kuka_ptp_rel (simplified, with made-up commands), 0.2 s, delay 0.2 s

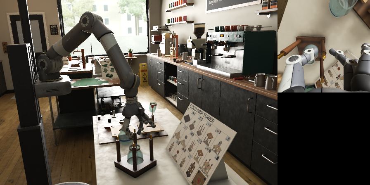R joints 40 50 -14 95 13 43 -106, 446 -439 922, 6 3 -100, 90 44 7, 36, tips 0 -31 176, 30 119 162, 0 28 178, -30 115 165. Torso joints 885. Base. Camera 119 -1527 1427, 30 92 -25, 95 -32 -4

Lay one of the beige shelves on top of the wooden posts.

PTP_REL {A1 -0.74, A2 -2.68, A3 -0.73, A4 0.68, A5 -1.62, A6 2.32, A7 0.35}
GRIP(36.6)
SET_index({index_x 0.0, index_y 1.1, index_z -0.2})
